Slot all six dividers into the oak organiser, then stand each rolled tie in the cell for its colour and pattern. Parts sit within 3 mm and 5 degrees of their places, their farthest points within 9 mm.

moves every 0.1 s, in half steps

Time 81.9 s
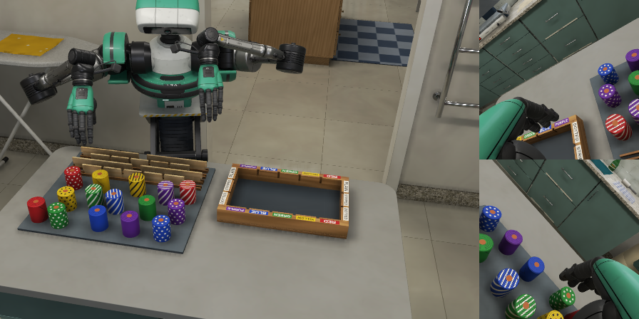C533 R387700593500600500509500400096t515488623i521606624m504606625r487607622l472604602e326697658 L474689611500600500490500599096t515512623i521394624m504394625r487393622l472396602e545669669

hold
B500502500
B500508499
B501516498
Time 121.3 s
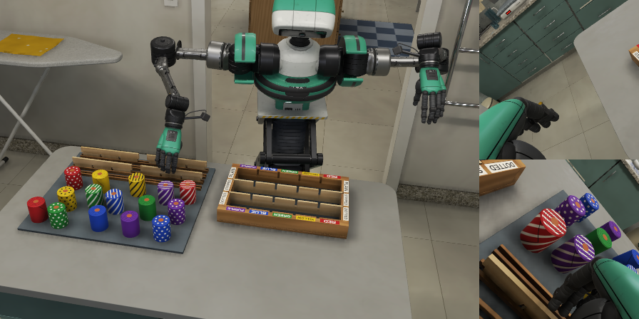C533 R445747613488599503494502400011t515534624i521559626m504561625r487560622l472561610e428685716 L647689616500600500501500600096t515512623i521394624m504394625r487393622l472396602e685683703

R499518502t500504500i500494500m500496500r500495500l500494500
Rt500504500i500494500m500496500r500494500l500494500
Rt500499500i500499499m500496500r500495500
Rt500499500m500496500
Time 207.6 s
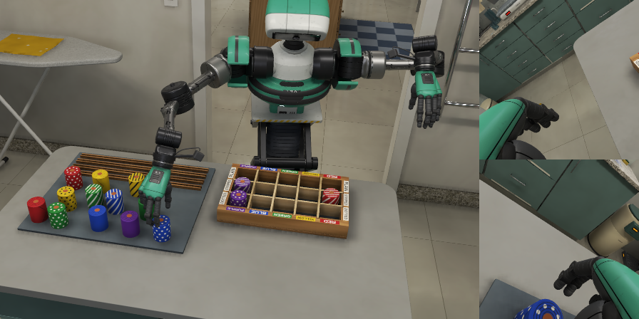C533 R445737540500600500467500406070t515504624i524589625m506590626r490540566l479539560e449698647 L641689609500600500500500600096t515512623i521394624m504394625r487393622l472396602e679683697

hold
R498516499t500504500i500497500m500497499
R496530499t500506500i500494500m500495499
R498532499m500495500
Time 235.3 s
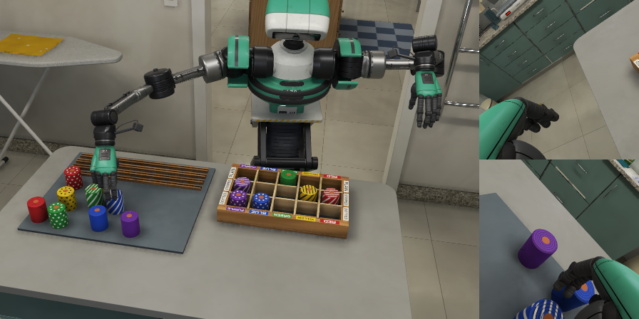C533 R404739570500600500510500400064t515506625i524585625m506586626r490540566l479539559e430697671 L641689609500600500500500600096t515512623i521394624m504394625r487393622l472396602e679683697

R498530499t500504500i500495500m500495500
R498520499t500504500i500495500m500495500
Ri500495500m500495500
R500500500t500504500i500495500m500494500
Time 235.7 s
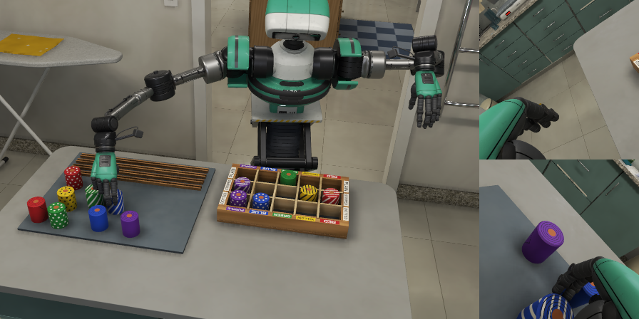C533 R404744570500600500510500400054t515511625i523580625m506580626r490540566l479539559e430698671 L641689609500600500500500600096t515512623i521394624m504394625r487393622l472396602e679683697

Rt500504500i500495500m500494500
Rt500504500i500495500m500494500
Rt500499500i500495500m500494500
Rt500503500i500499500m500498499
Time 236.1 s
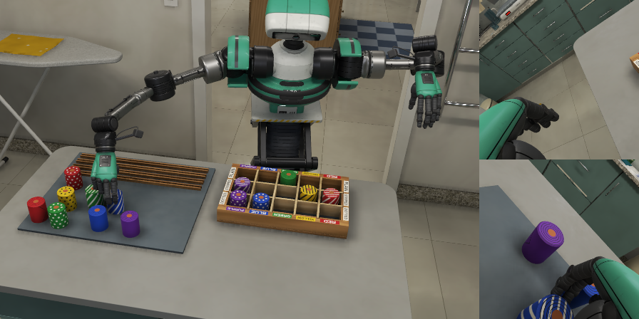C533 R404744570500600500510500400048t515512625i523575626m506574626r490540566l479539559e430698671 L641689609500600500500500600096t515512623i521394624m504394625r487393622l472396602e679683697

Rt500509499i500498499m500497498r500500498l500500499
Rt500516498i500497499m500496498r500500497l500500497
Ri500495499l501500497
Rt501514498i499493499m500492498r500500497
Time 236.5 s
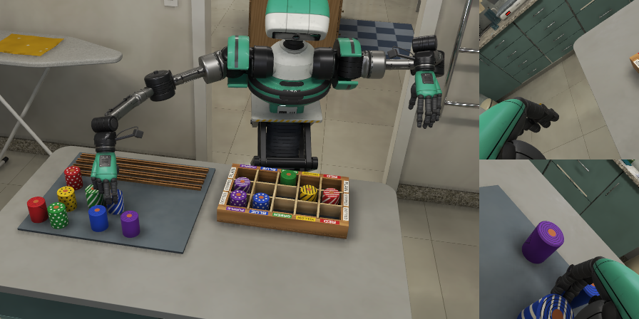C533 R404744570500600500510500400046t515514624i524576625m506575625r490540564l479539558e430698671 L641689609500600500500500600096t515512623i521394624m504394625r487393622l472396602e679683697

R500494500i499492499r500500497l501501498
R500482500l500500498
R500462500r500500497l500500498
R504434501i499493499l500500498
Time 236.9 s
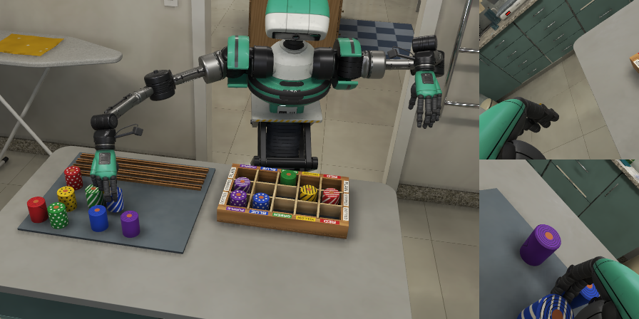C533 R404742570500600500510500400045t515514624i524575625m506574625r490540561l479540555e430697671 L641689609500600500500500600096t515512623i521394624m504394625r487393622l472396602e679683697

R506408502r500501497l500501498
R528408505500496500500
R564430509500492500500l500501498
R593460512500488500500e484486535
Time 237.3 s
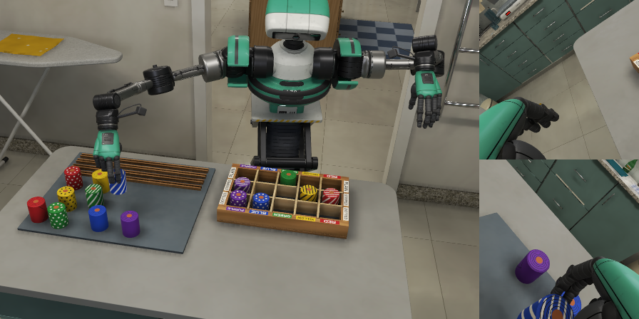C533 R410723571500600500513500401045t515514624i524575625m506574625r490541558l478541553e429693672 L641689609500600500500500600096t515512623i521394624m504394625r487393622l472396602e679683697

R607484515500486500500r500501499
R611496516501486498500
R613500515503486499500
R613500515503486499500r499501499l500501499
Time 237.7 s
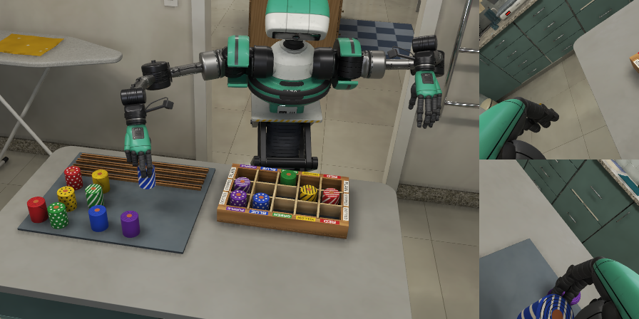C533 R433721574499600500522500402045t515514624i524575625m506574625r490542557l478541552e426692678 L641689609500600500500500600096t515512623i521394624m504394625r487393622l472396602e679683697

R613500515501484498500
R613500515501484498500
R613500515501486498500
R613500515500486500500
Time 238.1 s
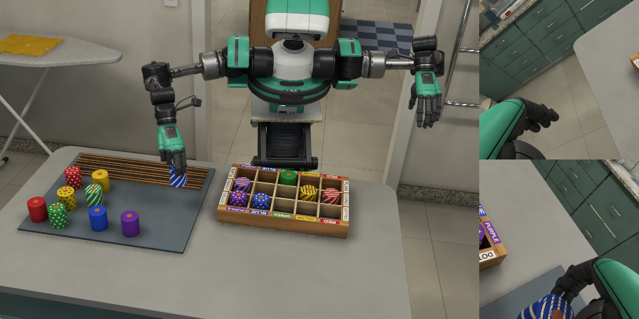C533 R457721577500600500533500405045t515514624i524575625m506574625r490542556l478542551e427693678 L641689609500600500500500600096t515512623i521394624m504394625r487393622l472396602e679683697

R611500514500486500500e509504480
R613498515501486498500e512502472
R611496514501486498500
R613500515500484500500
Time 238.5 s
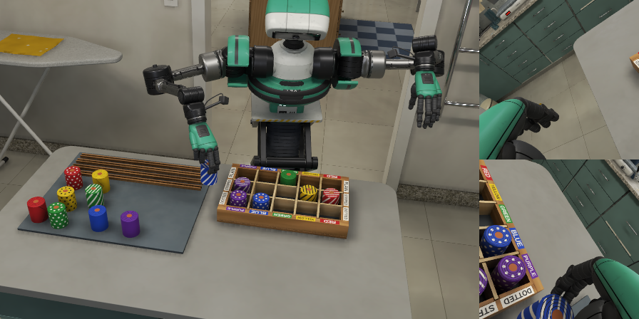C533 R481722580500600500542500409045t515514624i524575625m506574625r490542556l478542551e429694672 L641689609500600500500500600096t515512623i521394624m504394625r487393622l472396602e679683697

R614498513498484499500
R611500514501486498500
R611498516501486498500
R609504516500486500500e536508449
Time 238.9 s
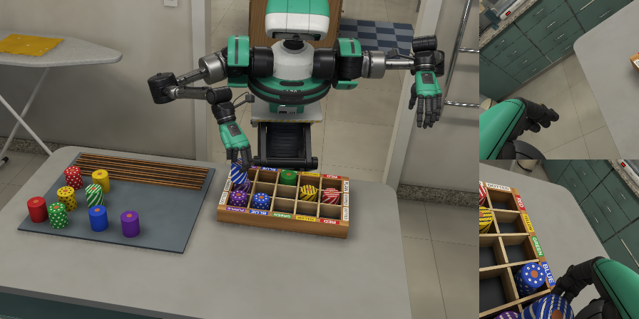C533 R505721583500600500552500414045t515514624i524575625m506574625r490542556l478542551e435697662 L641689609500600500500500600096t515512623i521394624m504394625r487393622l472396602e679683697

R607514515500486500500e540508450
R583528511500490500500
R548540508499494497500
R518538504
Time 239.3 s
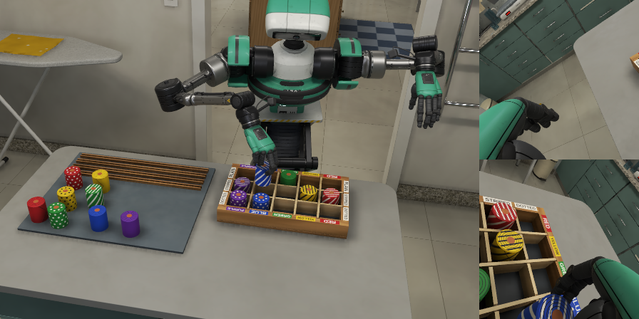C533 R522727585500600500558500419045t516514624i524575625m506574625r490542556l478542551e442700654 L641689609500600500500500600096t515512623i521394624m504394625r487393622l472396602e679683697

R504520501
R500504500500500500500
hold
hold
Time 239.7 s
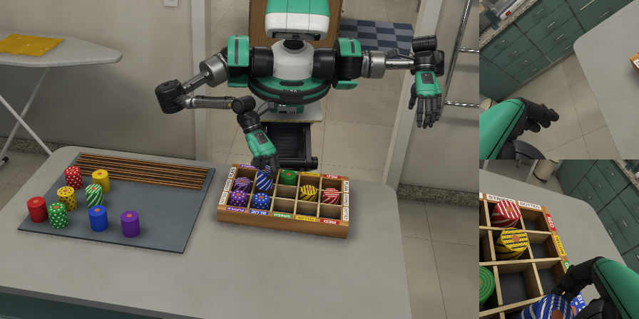C533 R523730585500600500558500419045t516514624i524575625m506574625r490542556l478542551e442701654 L641689609500600500500500600096t515512623i521394624m504394625r487393622l472396602e679683697

R498518499
R497538497501500503500
R497554497
R501554498
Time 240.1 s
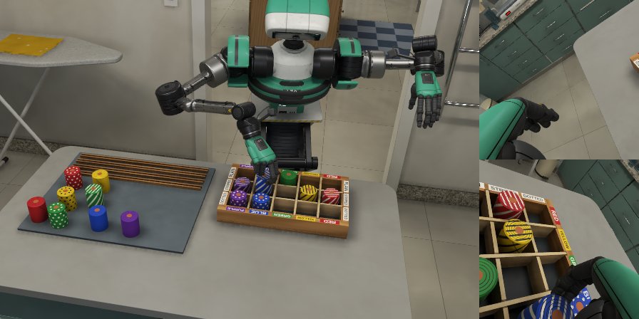C533 R522737585499600501558501419045t516514624i524575625m506574625r490542556l478542551e442703655 L641689609500600500500500600096t515512623i521394624m504394625r487393622l472396602e679683697

R500544500
R499530502
R499514502
hold
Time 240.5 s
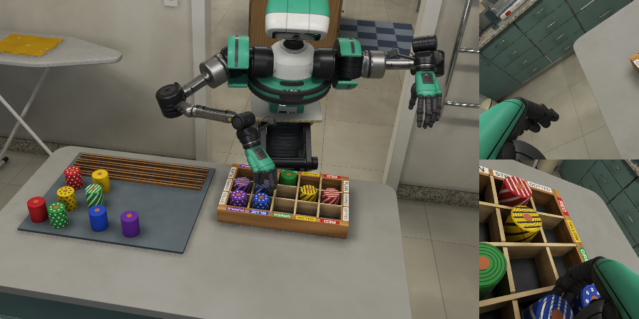C533 R522744585499600501558501419045t515514624i523575625m506574625r490542556l478542551e442706656 L641689609500600500500500600096t515512623i521394624m504394625r487393622l472396602e679683697

hold
Rt500507500i500497500m500497500
R500498500t499500500i500499500m500499500
Rt500499500i500501500m500501500
R500498500t500499500i500502500m500502500
Rt500499500i500503500m500503500
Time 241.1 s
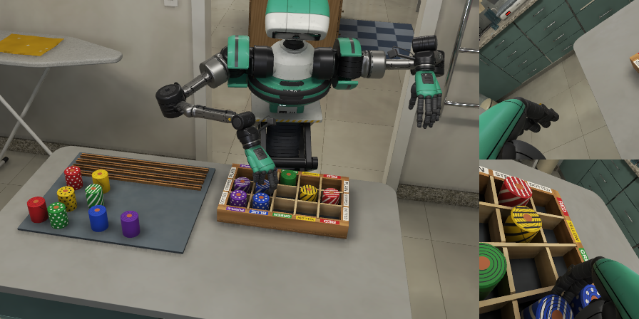C533 R522744585499600501558501419049t515512624i524577625m506576626r490542556l478542551e442706656 L641689609500600500500500600096t515512623i521394624m504394625r487393622l472396602e679683697

R500494500t500498500i500503500m500503500
R500478500t500493500i500509500m500510500r500500503l500498503
R494460500500502500500t500491500i500511500m500512500r500499504l500499503
R465452499500510500500t500493500r500498507l501498506
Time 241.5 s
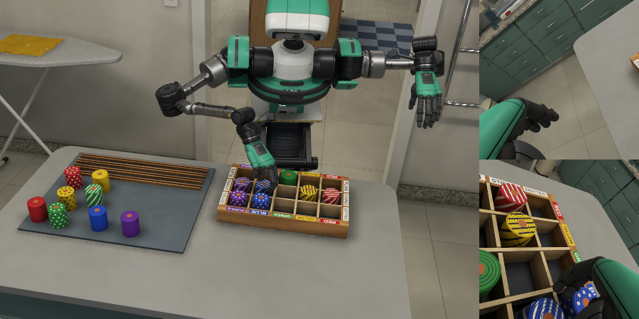C533 R521738585499600500557501418067t515505625i524586626m506587626r490541559l478541553e442705656 L641689609500600500500500600096t515512623i521394624m504394625r487393622l472396602e679683697

R432456496500518500500t500498500i500505500l501500504e467470529
R406472496500526500500r500500504l500500503
R394490494500530500500r500500502l500500502
R393500493500530500500r500500502
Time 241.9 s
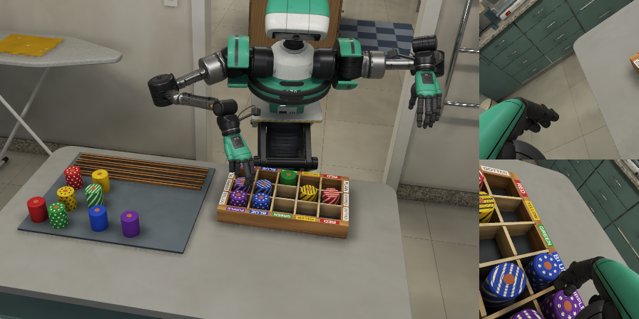C533 R504733584499600500543500410070t515504625i524589626m506589626r490541564l478540557e434700664 L641689609500600500500500600096t515512623i521394624m504394625r487393622l472396602e679683697

R393500493500530500500r500500502
R393500493500530500500l501500501
R391498493500530500500
R391500493500530500500
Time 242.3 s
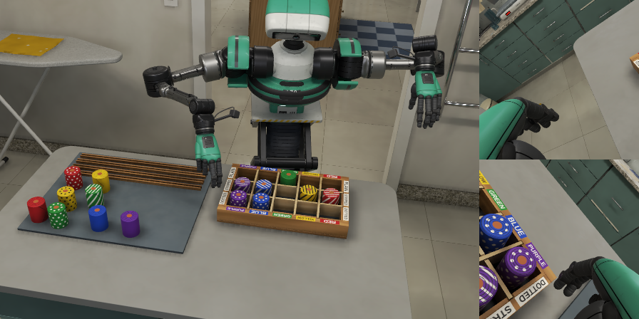C533 R478733582500600500519500402070t515504625i524589626m506589626r490541566l479540559e428696675 L641689609500600500500500600096t515512623i521394624m504394625r487393622l472396602e679683697

R390500494499530502500l500499501
R393500493499530502500
R393500493502530501500
R393500493502530501500
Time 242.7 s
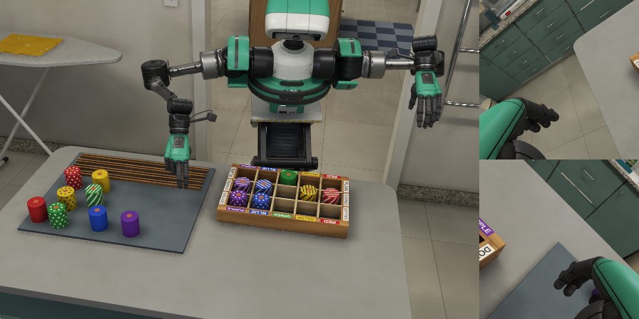C533 R455733581500600501497501400070t515504625i524589626m506589626r490541566l478539560e425693683 L641689609500600500500500600096t515512623i521394624m504394625r487393622l472396602e679683697

R393498493499530502500
R393498493499530502500
R393500493500530500500
R393500493500530500500
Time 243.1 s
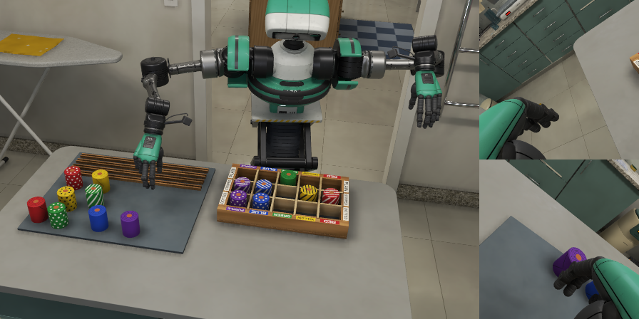C533 R433733579500600501476501403070t515504625i524589626m506589626r490541566l478539560e424692686 L641689609500600500500500600096t515512623i521394624m504394625r487393622l472396602e679683697

R393500493499530502500
R393500493499530502500e501496496
R393500493499530502500e503494486
R393498493499530502500e505500479
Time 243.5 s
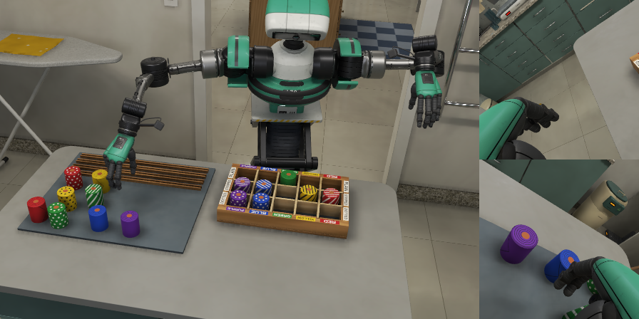C533 R412733578500600500457501410070t515504625i524589626m506589626r490541566l478539560e424691685 L641689609500600500500500600096t515512623i521394624m504394625r487393622l472396602e679683697

R394500494499528502500
R401500494499528502500
R411504493498526499500
R438518496499518502500
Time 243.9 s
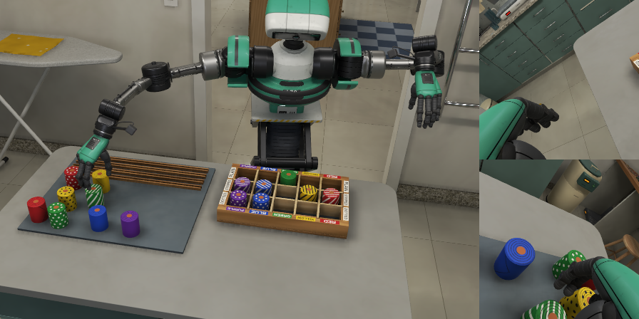C533 R389734576501600500439501421070t515504625i524589626m506589626r490541566l478539560e426693678 L641689609500600500500500600096t515512623i521394624m504394625r487393622l472396602e679683697

R465530497499510502500
R486522497
hold
hold
hold
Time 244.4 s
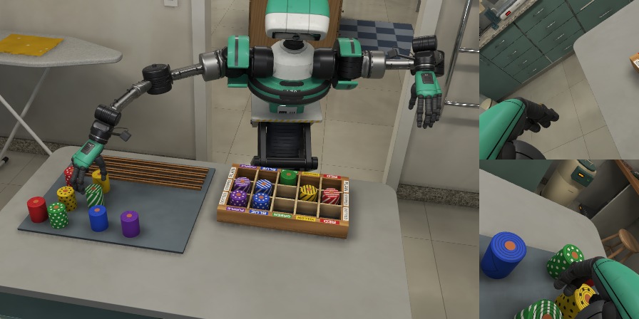C533 R386738576500600500436500423070t515504625i524589626m506589626r490541566l478539560e427694676 L641689609500600500500500600096t515512623i521394624m504394625r487393622l472396602e679683697

R499516502t500502500i500498500m500497500
R497530501t500504500i500496500m500495500
R497534501t500504500i500496500
R500526500t500504500i500496500m500495500
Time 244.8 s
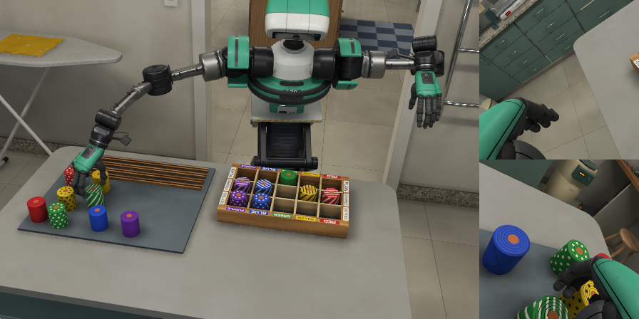C533 R386743576500600500437500423063t515507625i524586626m506585626r490541566l478539560e427695676 L641689609500600500500500600096t515512623i521394624m504394625r487393622l472396602e679683697

R500514500t500504500i500496500m500495500
R500504500t500504500i500495500m500495500
Rt500504500i500495500m500494500
Rt500504500i500495500m500494500
